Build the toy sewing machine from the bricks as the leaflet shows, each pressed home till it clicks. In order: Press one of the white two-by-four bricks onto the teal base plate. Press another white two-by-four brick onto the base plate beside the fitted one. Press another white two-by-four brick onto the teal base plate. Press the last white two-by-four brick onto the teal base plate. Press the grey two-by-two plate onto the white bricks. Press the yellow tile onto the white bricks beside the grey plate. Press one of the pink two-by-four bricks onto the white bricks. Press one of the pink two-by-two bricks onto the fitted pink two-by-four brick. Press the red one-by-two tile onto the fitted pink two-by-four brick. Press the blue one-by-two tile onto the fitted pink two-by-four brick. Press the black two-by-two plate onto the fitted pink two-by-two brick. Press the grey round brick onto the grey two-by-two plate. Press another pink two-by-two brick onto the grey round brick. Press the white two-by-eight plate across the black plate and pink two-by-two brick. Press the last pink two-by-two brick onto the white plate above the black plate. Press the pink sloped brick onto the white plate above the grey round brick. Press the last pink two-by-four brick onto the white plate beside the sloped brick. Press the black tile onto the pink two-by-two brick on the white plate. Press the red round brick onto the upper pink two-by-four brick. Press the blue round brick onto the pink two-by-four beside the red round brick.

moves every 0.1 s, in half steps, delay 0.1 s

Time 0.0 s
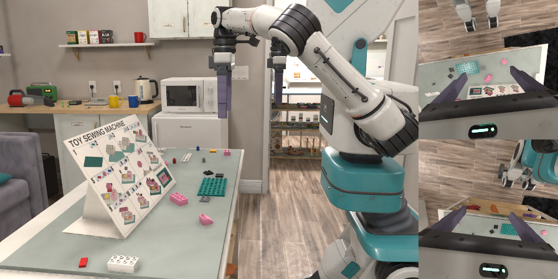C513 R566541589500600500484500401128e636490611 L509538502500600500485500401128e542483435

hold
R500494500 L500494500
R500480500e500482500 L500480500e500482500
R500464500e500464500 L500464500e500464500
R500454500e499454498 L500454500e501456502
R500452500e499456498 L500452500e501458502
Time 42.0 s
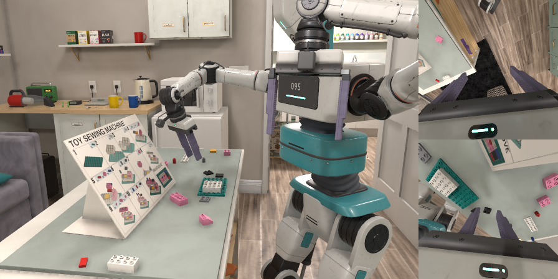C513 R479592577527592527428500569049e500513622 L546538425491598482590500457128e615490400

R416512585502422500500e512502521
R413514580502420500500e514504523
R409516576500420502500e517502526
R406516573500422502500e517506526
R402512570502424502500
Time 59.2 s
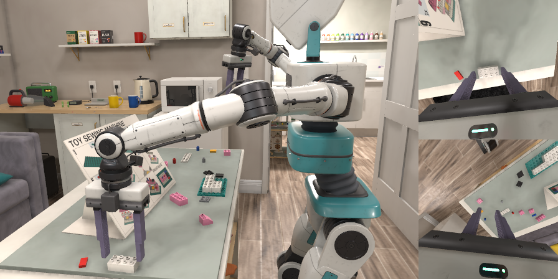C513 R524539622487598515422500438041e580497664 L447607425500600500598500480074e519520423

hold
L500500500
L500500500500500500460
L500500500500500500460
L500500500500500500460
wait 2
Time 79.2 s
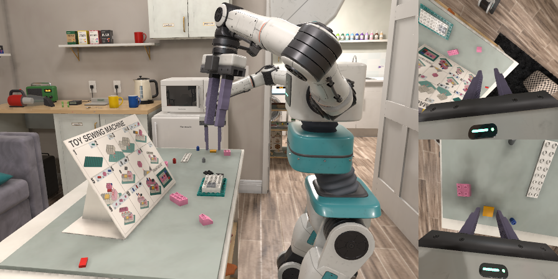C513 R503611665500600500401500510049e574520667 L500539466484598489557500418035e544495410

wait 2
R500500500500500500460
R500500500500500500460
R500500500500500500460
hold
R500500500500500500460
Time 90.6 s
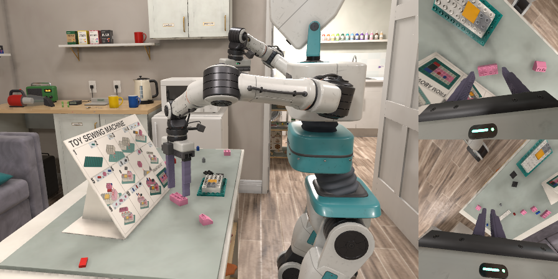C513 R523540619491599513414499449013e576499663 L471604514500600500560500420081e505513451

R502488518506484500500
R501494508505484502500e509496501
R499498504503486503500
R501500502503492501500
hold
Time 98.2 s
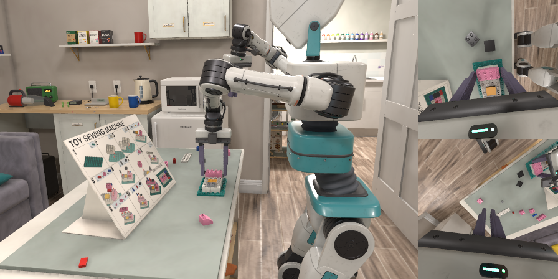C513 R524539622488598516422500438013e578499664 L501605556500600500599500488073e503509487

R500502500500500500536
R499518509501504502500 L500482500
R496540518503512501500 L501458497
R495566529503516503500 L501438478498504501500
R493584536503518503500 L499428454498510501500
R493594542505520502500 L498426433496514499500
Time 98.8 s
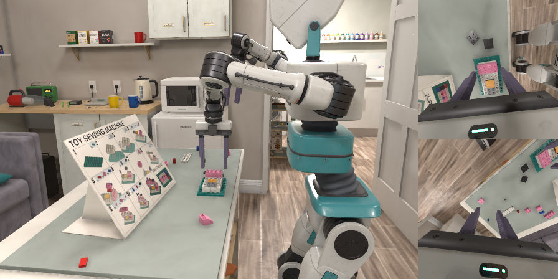C513 R522552628488597519415500447049e581506667 L501593551499600500599501485073e504502480

R492598545505520502500 L500432420496516499500
R492600545506520504500 L500438413496516499500
R492598545508522504500 L501438411496518499500
R492598545508522504500e510522503 L501440409494518500500e527466417
R492598545508522504500 L500442407494520502500
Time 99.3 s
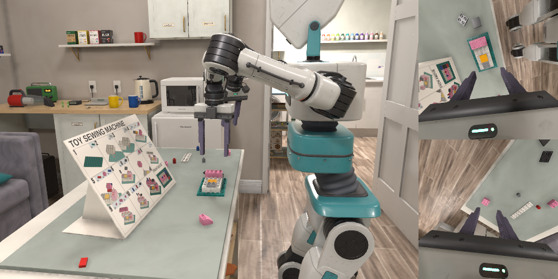C513 R520579640490596527406501465049e585516669 L502575528498600497595501469073e509493457

R493592542508524504500 L500444407494520502500
R494584538505524502500 L500444407494520500500
R495568529505522502500 L498444408492522501500
R498552524507520502500 L498444408492522503500
R499532517507518502500 L499446405492522503500e551498426
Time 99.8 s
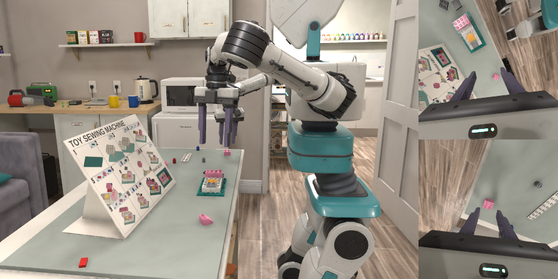C513 R519601650496593535401501487049e582520669 L501559501494600492586501449073e520490435

R499518509505518502500 L499446405494522502500e554502429
R499508504504518501500 L497446406494522502500e554508435
R501502504504516501500 L497446406494522502500
R501500502504510501500 L499450411494522502500
L498456420494520502500
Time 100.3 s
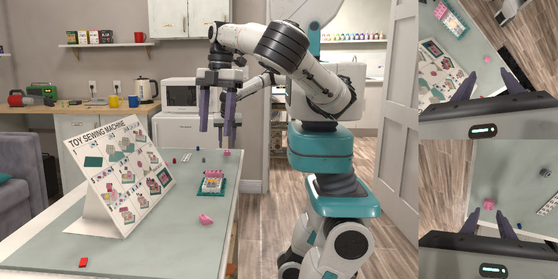C513 R519602651500592539400500500049e578520668 L501544476490599491574501432073e535494416

L497464436492518503500
L498472452494518502500
L498482469495518504500
L498490482495516504500
L497496491497514503500
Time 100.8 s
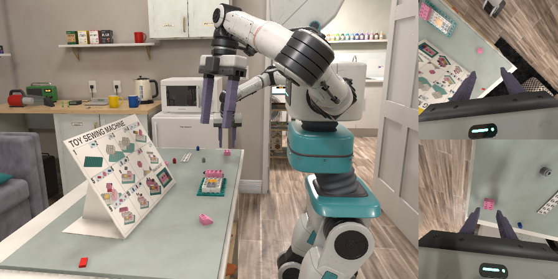C513 R519602651500592539400500500049e577520668 L501539466485598489561500421073e541498410

L497498497497514503500
L499500498498510501500
L500500500
hold
hold
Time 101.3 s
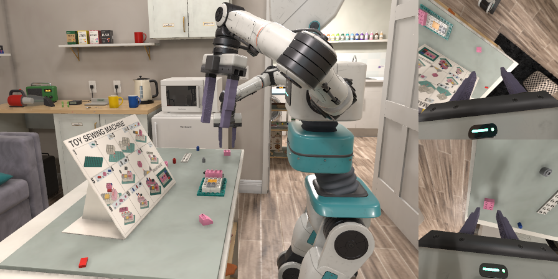C513 R519602651500592539400500500049e577520668 L501539466484598489557500418073e541498410

R502520499
R503538497
R503538497e488502496
R500524500 Le504494501
R498512501
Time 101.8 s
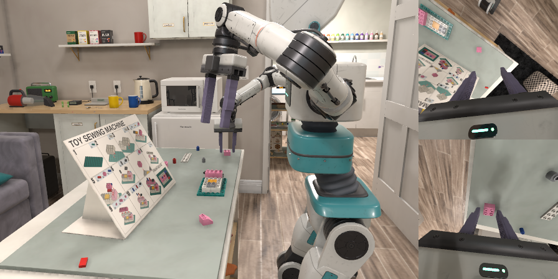C513 R519610651500592539400500500049e575521667 L500539466484598489557500418073e542498410

hold
hold
R500500500
R500500500498500501460
R500500500500500500460
R500500500500502500460
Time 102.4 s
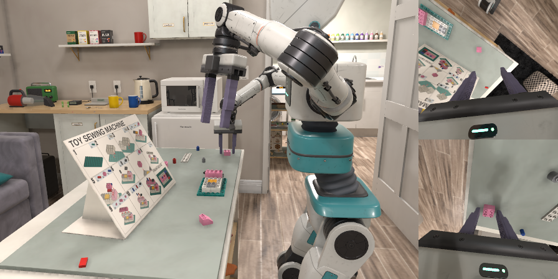C513 R520610651500592539400500500049e575521667 L501539466484598489557500418073e542497410

hold
hold
R500500500500500500469
hold
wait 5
R499480492
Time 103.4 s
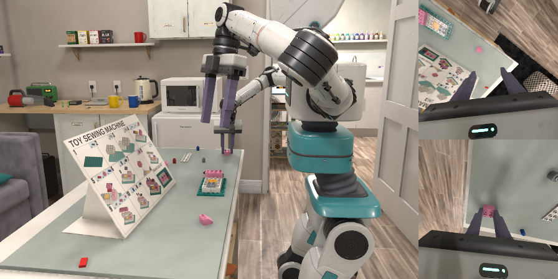C513 R519610651500592539400500501031e575521667 L501539466484598489557500418073e542497410

R497460478
R491454448500502500500
R483458419
R482464403501504497500
R482470398
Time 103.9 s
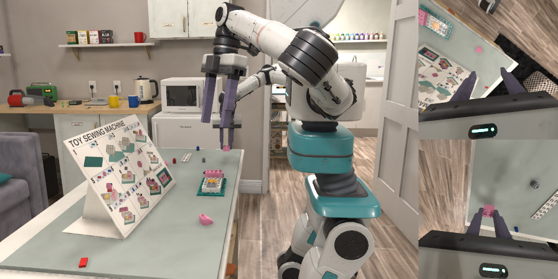C513 R516599635501592539400500503031e564517662 L501539466484598489557500418073e542497410

R482476396500504500500
R480478397498504501500
R479480395e418486433
R479482395498504501500e422486425
R481484395498504501500e429490423
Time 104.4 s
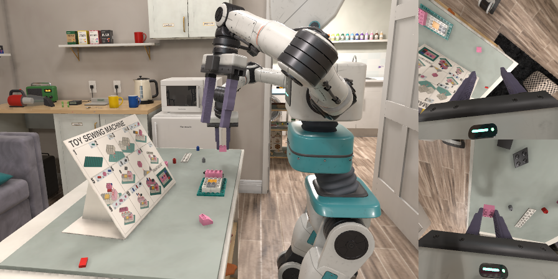C513 R511593606502592539400500506031e541514646 L501539466484598489557500418073e542497410

R481486395498504501500
R481488395
R480490393500502500500
R478492393500504500500e455478399
R479496395498504501500e465474396
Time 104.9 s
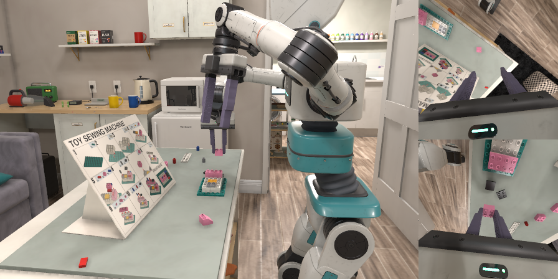C513 R506590577504592539400500510031e525512620 L501539466484598489557500418073e542497410

R480502403498502501500
R484510415498502501500
R488520441
R493530467
R497528486
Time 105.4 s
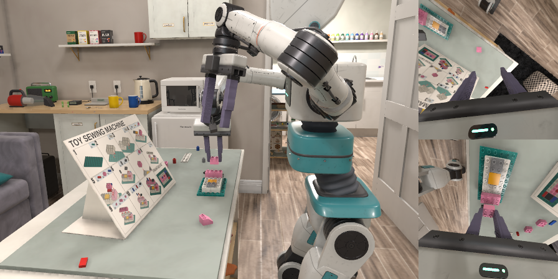C513 R502594558505592539401500511031e520514601 L501539466484598489557500418073e542497410

R499518496
R500508500
R501504502500502500500
hold
R500500500
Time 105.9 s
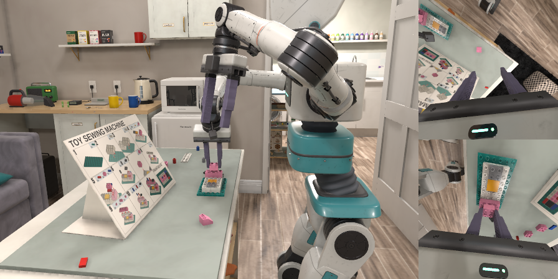C513 R502597557505592539401500512031e520515601 L501539466484598489557500418073e542497410

hold
hold
R498502501
R498506501498500501500
hold
R500504500
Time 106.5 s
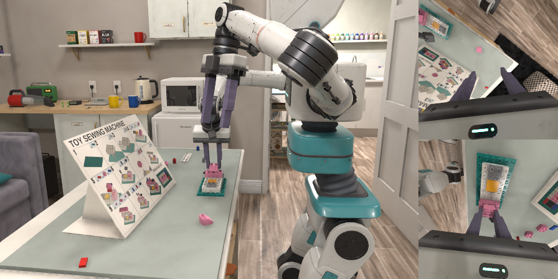C513 R502597557505592538401500512031e520516601 L501539466484598489557500418073e542497410

R500508500
R500512500
R500516500
R500520500
hold
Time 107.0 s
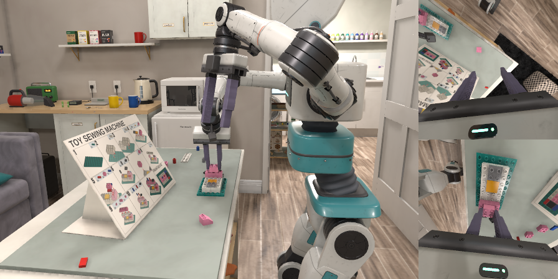C513 R502598557504592539401499512031e519516600 L501539466484598489557500418073e542497410

hold
R501514502
R501508502
hold
hold
hold
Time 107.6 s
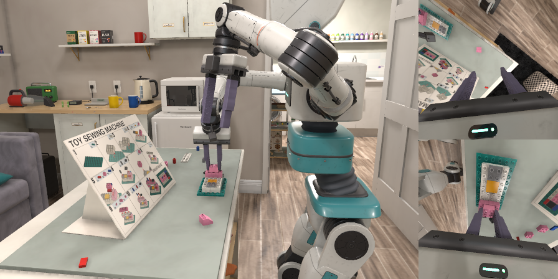C513 R502598557504592538401500512031e520516601 L501539466484598489557500418073e542498410

hold
R501500502
R499494503
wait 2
R501502502
R501504502
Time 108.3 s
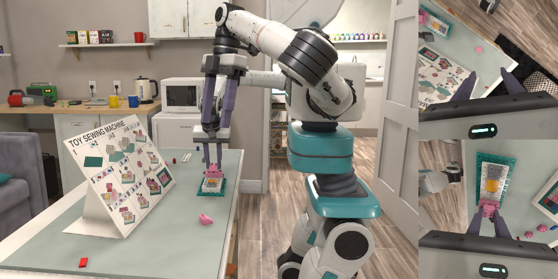C513 R502598558505592538401500512031e520516602 L501539466484598489557500418073e542497410

R500508500
R500512500
R500514500
R500520500
hold
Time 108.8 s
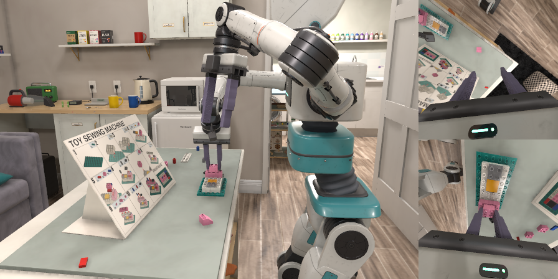C513 R502598558504592538401500512031e520516601 L501538466484598489557500418073e542497410

hold
R500514500
R500510500
R500508500
hold
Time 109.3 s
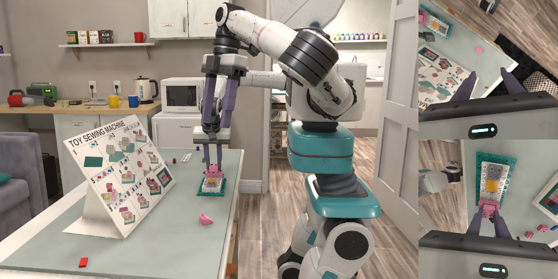C513 R502598558504592538401500512031e520516601 L501539466484598489557500418073e542498410

hold
R500500500
R500494500
R499494498
R499498498502500499500
R499502498
